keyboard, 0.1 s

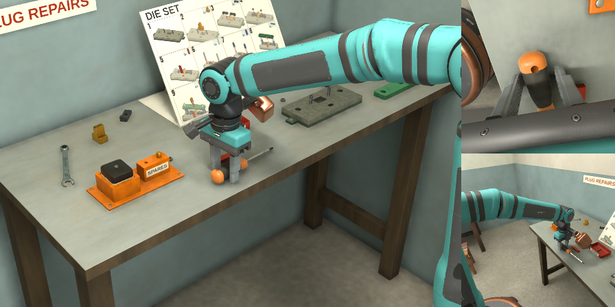R -9 784 1152, 0 100 -1, -72 0 69, 46. Base. Camera 801, 0 54 84, 100 0 0

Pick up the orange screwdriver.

-
